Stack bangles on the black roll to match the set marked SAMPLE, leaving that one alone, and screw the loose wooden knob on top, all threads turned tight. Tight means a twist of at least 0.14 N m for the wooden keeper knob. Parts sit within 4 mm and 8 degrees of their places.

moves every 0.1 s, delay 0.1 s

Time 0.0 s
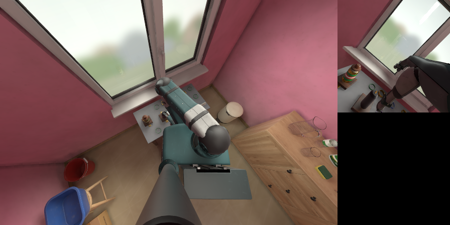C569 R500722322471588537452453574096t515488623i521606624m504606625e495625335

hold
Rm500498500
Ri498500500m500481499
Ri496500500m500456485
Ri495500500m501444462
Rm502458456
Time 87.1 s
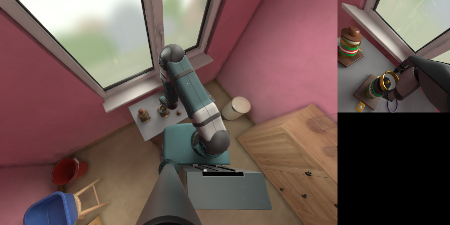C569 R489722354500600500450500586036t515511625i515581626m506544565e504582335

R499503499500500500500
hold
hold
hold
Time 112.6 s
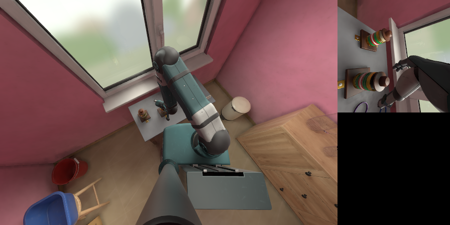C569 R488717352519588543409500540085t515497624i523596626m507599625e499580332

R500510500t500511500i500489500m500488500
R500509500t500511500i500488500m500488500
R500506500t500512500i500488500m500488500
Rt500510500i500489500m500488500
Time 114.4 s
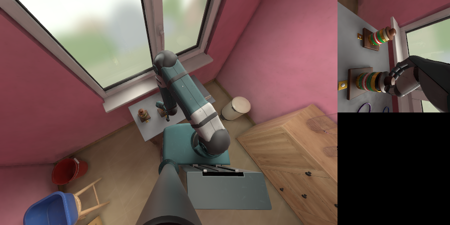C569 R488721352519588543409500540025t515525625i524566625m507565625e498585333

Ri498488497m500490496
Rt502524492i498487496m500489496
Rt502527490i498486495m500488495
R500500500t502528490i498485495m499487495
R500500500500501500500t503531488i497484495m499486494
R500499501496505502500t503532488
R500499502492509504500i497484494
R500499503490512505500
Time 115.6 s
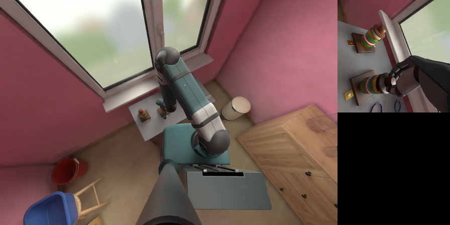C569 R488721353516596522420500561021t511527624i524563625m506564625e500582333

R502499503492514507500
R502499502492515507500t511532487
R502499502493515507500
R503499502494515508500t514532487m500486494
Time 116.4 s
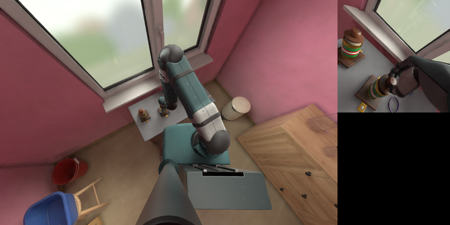C569 R488721353498600499451500587019t505529623i524562625m506565625e503581334

R504500501496515509500
R504500501496515509500t522531487
R504501501496515510500
R504501500497515510500t524531487i497484494
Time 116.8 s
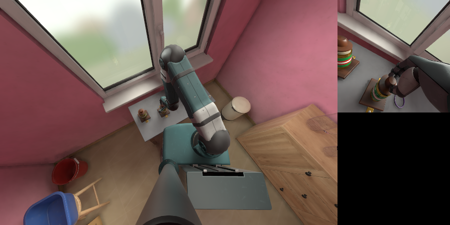C569 R488721353484599495470500596018t504530622i524563625m505564625e504582335

R503501500498514510500
R502501500498509507500
Rt525530488i497482493m500485493
hold
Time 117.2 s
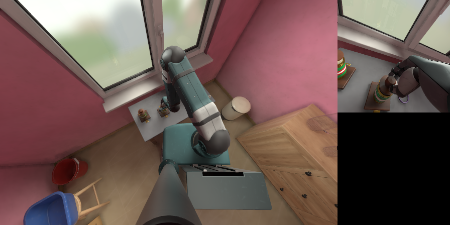C569 R489721353473596496485500599018t505531622i524564625m505564625e505584337

hold
R500498500t512516496i498491497m500492497
R500494500t499500500i499500500m500499500
R500484500500501501500t500498500i500502500m500502500
R501475500500502502500t500496500i500504500m500504500
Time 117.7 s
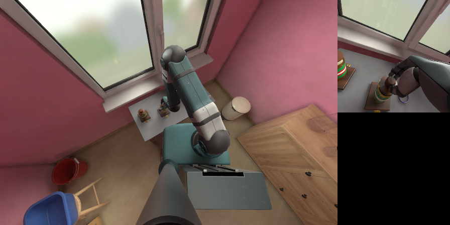C569 R489720353473596496485500599021t504529623i524565626m505565626e506583336

R503470499500506505500t503490500i500510500m500510499
R503470500499510508500t506479501i500521500m500521500
R502473500499512511500t507473501i500526500m501523500
R502478499500512512500t506479501m501519500
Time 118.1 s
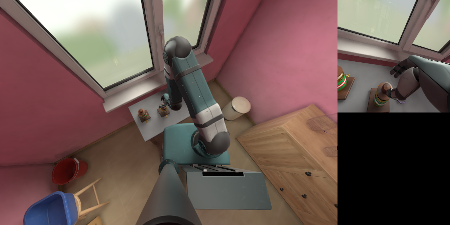C569 R489707353464593499496500600049t509515624i524580626m505580625e508573333

R502481498501512513500t504488501
R502482498501511513500t503496500
R501485499501509511500
R501489499501507509500
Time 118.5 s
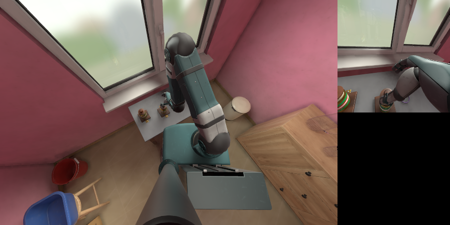C569 R490699353448585507513500599080t514499624i524594626m506594625e510569331

hold
R500499500
hold
hold
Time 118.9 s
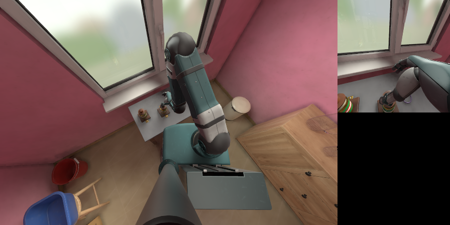C569 R490697353443582510517500598080t515499624i524594626m506594625e510568331

hold
hold
hold
hold
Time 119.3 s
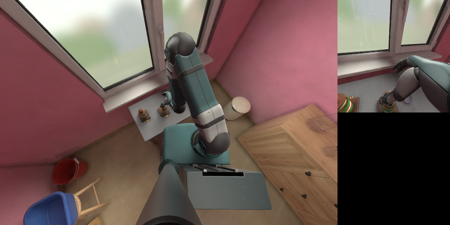C569 R489697353444582510517500598080t515499624i524594626m506594625e510568331

hold
hold
hold
hold
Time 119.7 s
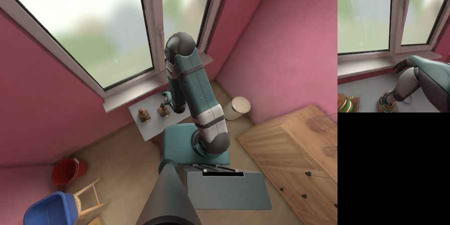C569 R489697353444582510517500598080t515499624i524594626m506594625e510568331

done
